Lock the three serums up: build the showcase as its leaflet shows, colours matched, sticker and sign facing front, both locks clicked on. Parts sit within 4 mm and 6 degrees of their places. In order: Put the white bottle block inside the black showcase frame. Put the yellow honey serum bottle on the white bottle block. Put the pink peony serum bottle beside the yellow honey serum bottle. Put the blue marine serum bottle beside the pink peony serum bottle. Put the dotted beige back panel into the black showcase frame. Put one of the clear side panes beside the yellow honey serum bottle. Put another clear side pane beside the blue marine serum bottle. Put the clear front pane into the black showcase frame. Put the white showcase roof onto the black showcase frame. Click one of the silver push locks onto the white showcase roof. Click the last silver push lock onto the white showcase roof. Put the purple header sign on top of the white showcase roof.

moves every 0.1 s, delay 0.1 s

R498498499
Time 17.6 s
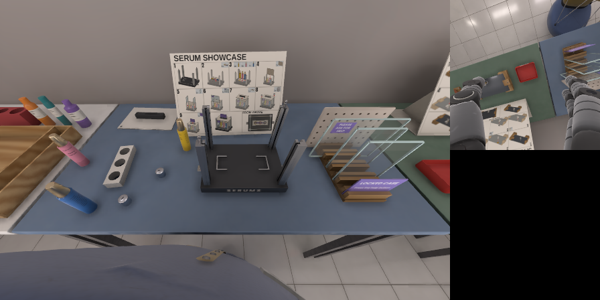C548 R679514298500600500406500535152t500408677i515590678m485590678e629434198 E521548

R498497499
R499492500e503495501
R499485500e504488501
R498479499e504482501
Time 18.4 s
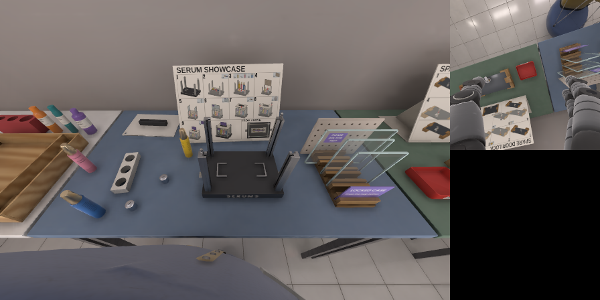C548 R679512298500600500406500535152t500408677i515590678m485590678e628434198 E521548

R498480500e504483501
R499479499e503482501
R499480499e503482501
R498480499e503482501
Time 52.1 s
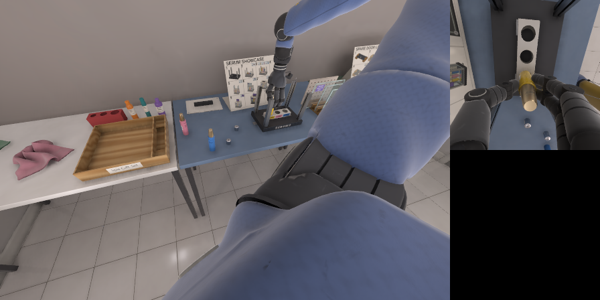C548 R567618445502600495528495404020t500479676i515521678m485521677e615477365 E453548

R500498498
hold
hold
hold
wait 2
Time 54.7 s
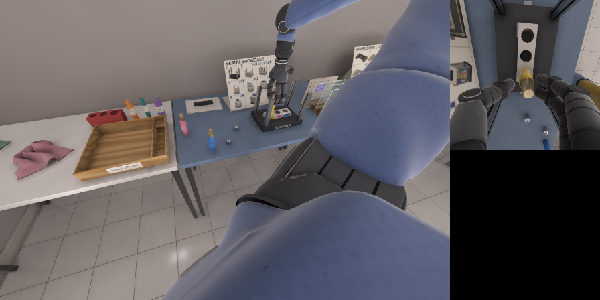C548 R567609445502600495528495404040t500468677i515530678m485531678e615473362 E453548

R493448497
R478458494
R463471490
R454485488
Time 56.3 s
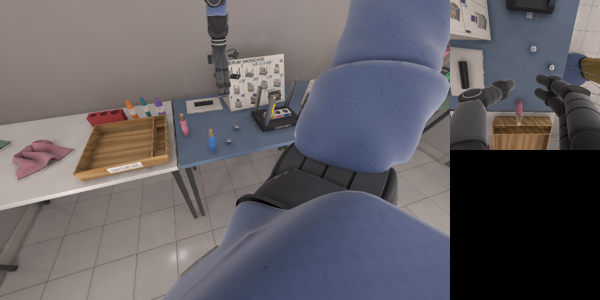C548 R492588426503600496528496404040t500468677i515530678m485531678e579458372 E453548

R448500487e473513522
R447499486e470514522
R448500486e469517522
R447500486e467516520
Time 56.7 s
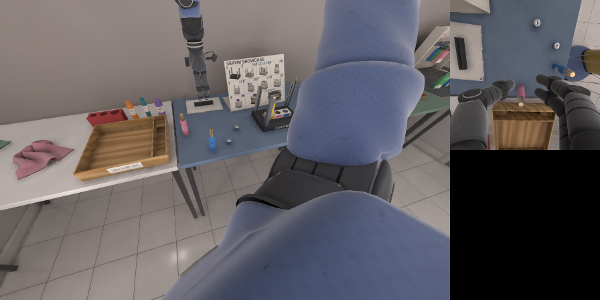C548 R469589421502600496528496404040t500468677i515530678m485531678e566462381 E453548

R449502486501500501500e466518521
R454511487e468521522
R463521490e470520518
R476527493
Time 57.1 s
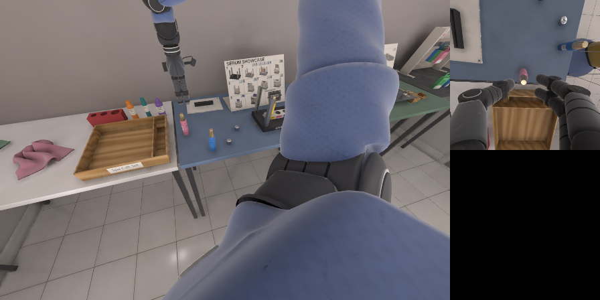C548 R449593416502600497528497404040t500468677i515530678m485531678e550469389 E453548

R489526496
R498520497
R501513498
R501505498
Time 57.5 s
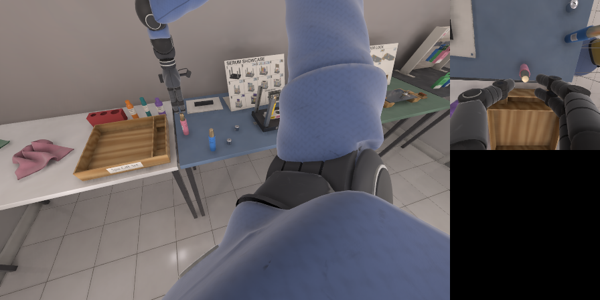C548 R444603414501600497528497404040t500468677i515530678m485531678e543473393 E453548

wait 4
R500499499
hold
hold
hold
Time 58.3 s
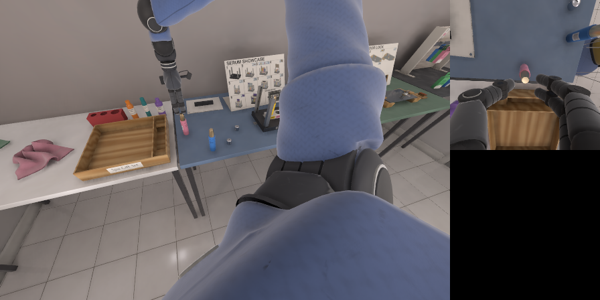C548 R444604414501600497528497404040t500468677i515530678m485531678e543474393 E453548

R500504499
R500511500
R500520500
R501526499
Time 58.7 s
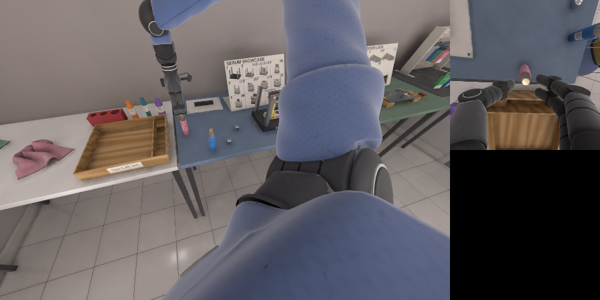C548 R444608415501600497528497404040t500468677i515530678m485531678e542476394 E453548

R501529498
R500528498e495520512
R500523499
R501517499t500505500i500496500m500497500
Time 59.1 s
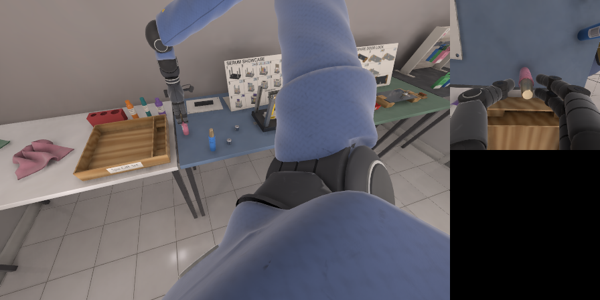C548 R444621415501600497528497404040t500468677i515530678m485531678e539482398 E453548

R500509498t500512500i500489500m500489500
R500504498t500512500i500489500
R500501498t500506500i500494500m500490500
Ri500499500m500501500
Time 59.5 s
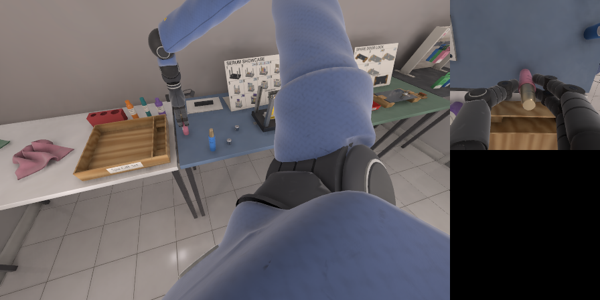C548 R444625415501600497528497404023t500477677i515522678m485523678e538485400 E453548

Rt500509496i500495498m500495498
Rt500517493i500489496m500490496
R500498499t500519492i500486495m500486495
R500491499t500519492i500485495m500485495
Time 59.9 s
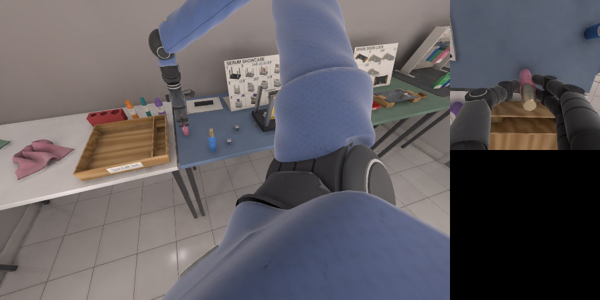C548 R444625415501600497528497404021t500479676i515522678m485523678e538485400 E453548

R501483499t500519492
R504470499t500520492i500484495m500484495
R509459500
R519456503t500519492
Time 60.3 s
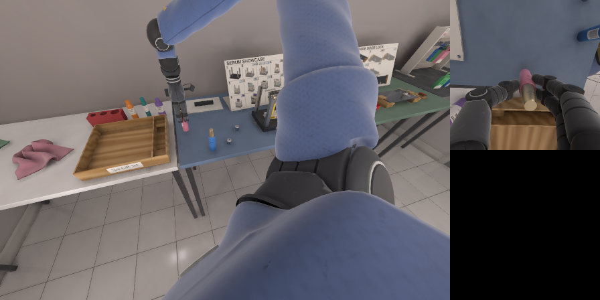C548 R445616415501600497528497404020t500480676i515522678m485522678e541481398 E453548

R531460506e535490491
R541469509
R547478510499500499500
R550483511t500518493i500486495m500486495
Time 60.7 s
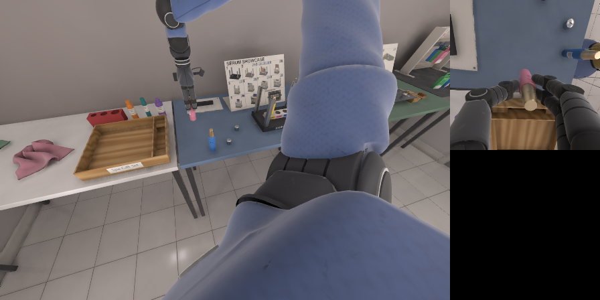C548 R460601419500600497528497404020t500480676i515522678m485522678e557476393 E453548

R550485511
R551486510e544510492
R551486510
R551486511
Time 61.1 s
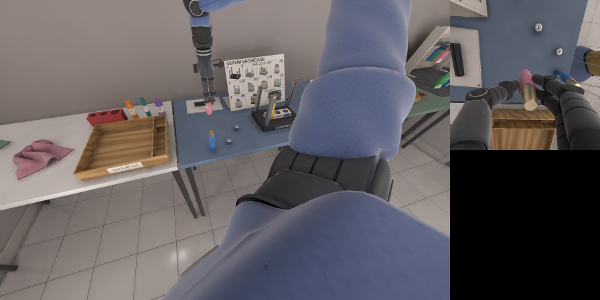C548 R482595424500600497528497404020t500480676i515522678m485522678e578478388 E453548

R551486511t500517493
R551486511499500498500
R550486511
R551486511e534514489
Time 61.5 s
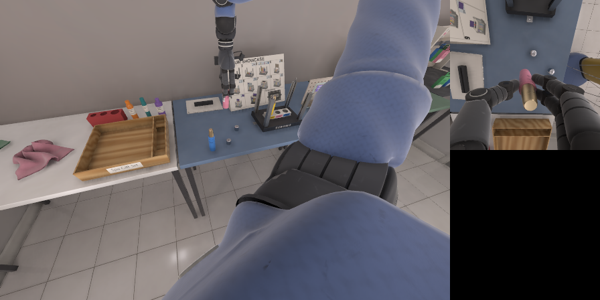C548 R504589429500600496528496404020t500479676i515522678m485522678e596482383 E453548

R551486511e533513487
R549486511e522493480
R547486510e511471472
R548485509500500498500e502457466
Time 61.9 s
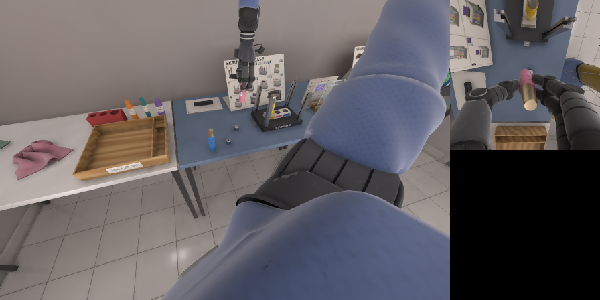C549 R525585434500600495528495404020t500480676i515522678m485522678e610486375 E453548

R550485510e496453464
R551485511e490454465
R552485511e494467472
R552486511e503486482
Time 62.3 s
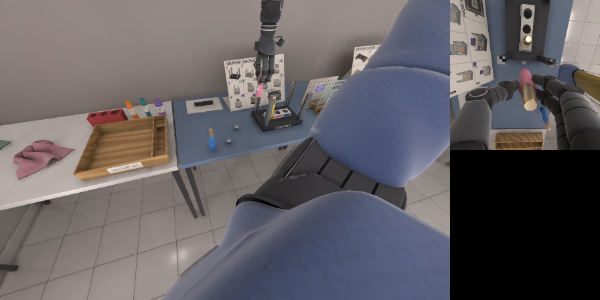C548 R547579440501600495528494404020t500480676i515522678m485522678e610466359 E453548

R552489512e508497489
R551498511e508502494
R548509510500500499500
R538525507
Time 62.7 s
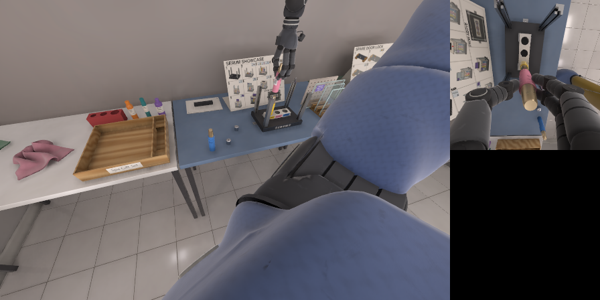C548 R569577446501600495528495404020t500480676i515522678m485522678e613462351 E453548

R527539505
R515546502
R506547500
R500541498
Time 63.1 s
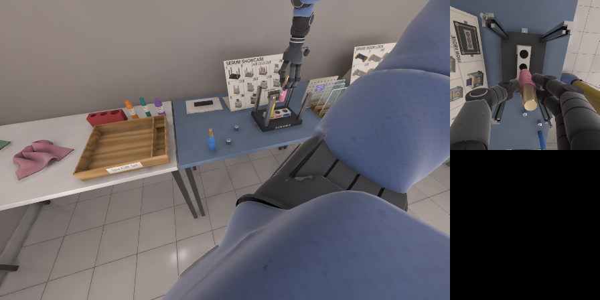C548 R580595448501600494528494404020t500480676i515522678m485522678e619470354 E453548

R499532497
R499522497
R500513498
R500506499
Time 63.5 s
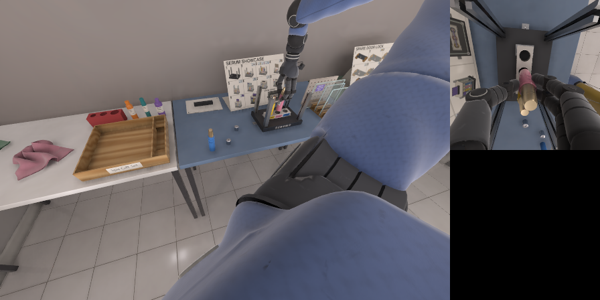C548 R580608448502600494528494404020t500480676i515522678m485522678e622478359 E453548

hold
hold
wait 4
R499499498
R499500499
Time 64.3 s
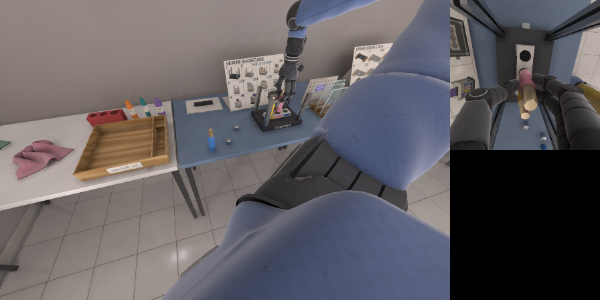C548 R580609448502600495528494404020t500480676i515522678m485522678e622479360 E453548

R499501500
R500502499
R500503499
R500503498
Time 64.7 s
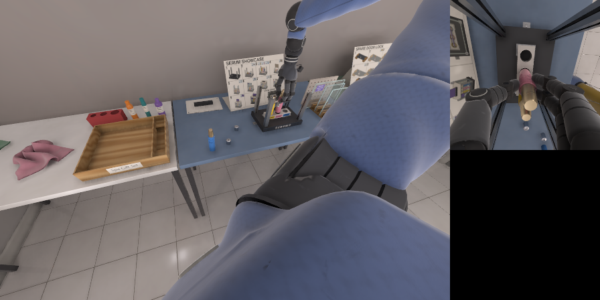C548 R580611448502600495528494404020t500480676i515522678m485522678e622480360 E453548

R500503498
R500503498
R500503499
R499503499
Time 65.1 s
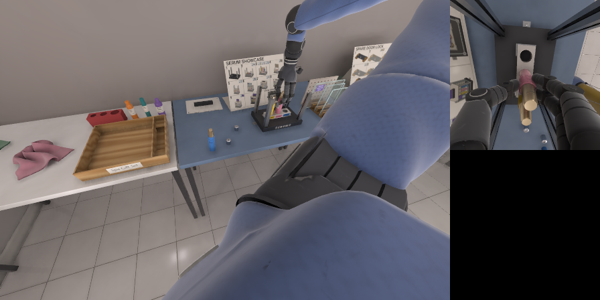C548 R580613448502600495528494404020t500480676i515522678m485522678e623481361 E453548

R499504499
R500504498
R501503498
R500502498
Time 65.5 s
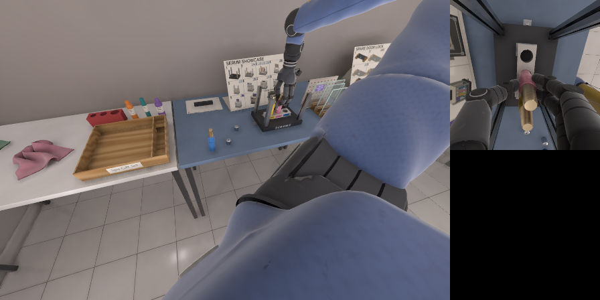C548 R579616448502600494528494404020t500480676i515522678m485522678e623482362 E453548

R500502499
R500503499
R500503498
R500503498
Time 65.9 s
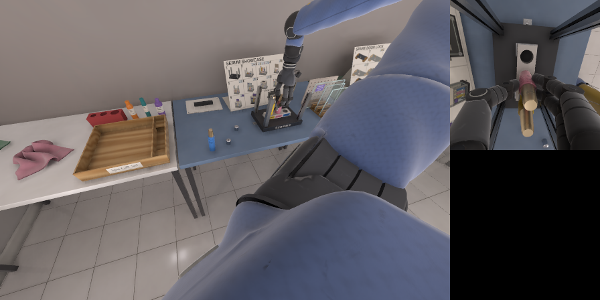C548 R579618448502600495528494404020t500480676i515522678m485522678e623483363 E453548

R500498498
hold
hold
R500498499
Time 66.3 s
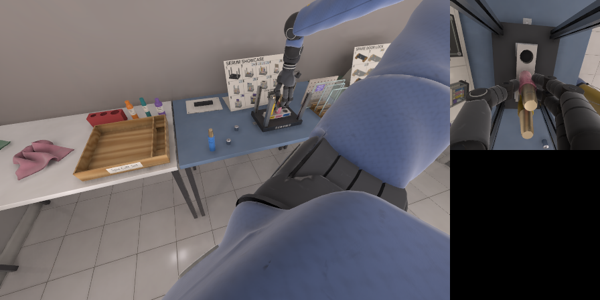C548 R580618448502600495528494404020t500480676i515522678m485522678e623484363 E453548

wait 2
Rt500513496i500488496m500488496
Rt500505499i500495499m500495499
Rt500499500i500501500m500501500
Rt500498499i500502500m500502500
Rt500497500i500503500m500503500
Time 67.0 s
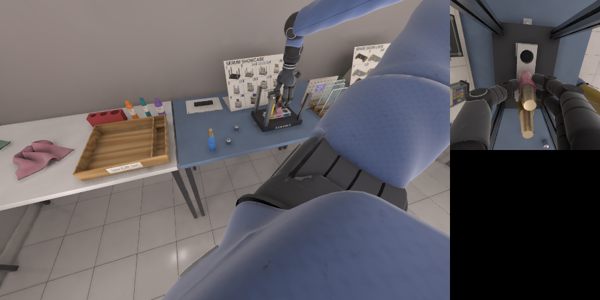C548 R580618448502600495528494404022t500478677i515522678m485523678e623484363 E453548

Rt500496500i500504500m500504500
Rt500491500i500508500m500508500
hold
Rt500495500i500504500m500503500
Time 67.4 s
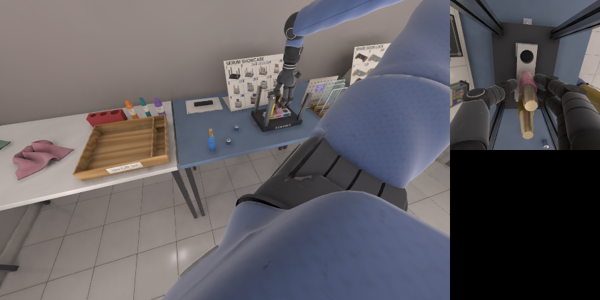C548 R580618448502600495528494404031t500473677i515527678m485528678e623484363 E453548

hold
hold
hold
R500491498
R500482498
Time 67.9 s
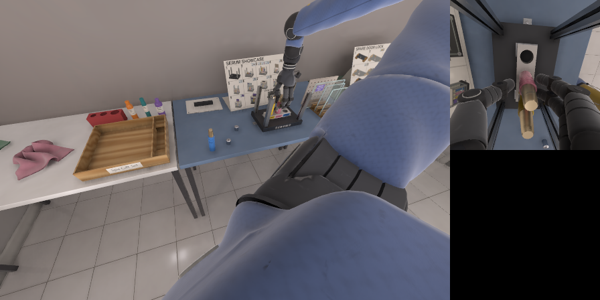C548 R580618448502600494528494404040t500468676i515531678m485531678e623484363 E453548

R499468499
R499456499
R497449498
R491448496
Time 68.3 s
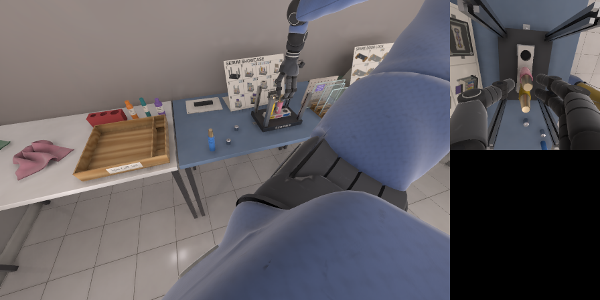C548 R579603448502600495528495404040t500468676i515531678m485531678e621477358 E453548

R477458492
R462472487
R452487484
R450496481
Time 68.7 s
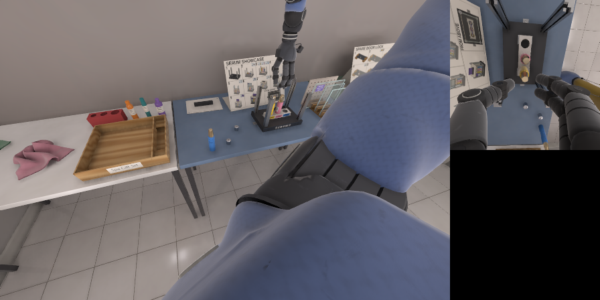C548 R567587445502600495528495404040t500468676i515531678m485531678e617468355 E453548

R450500478500500501500
R450500476
R451500475
R451500473
